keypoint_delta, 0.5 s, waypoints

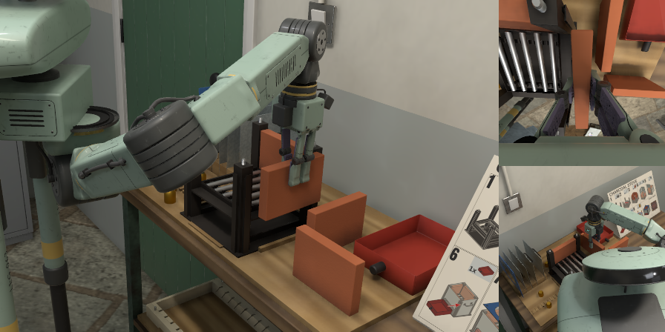R 97 425 987, 0 100 -1, 64 0 -77, 22. Base. Camera 600, 1 39 92, 100 -4 0

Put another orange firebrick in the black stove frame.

R492506508516500487489500518 B500500500
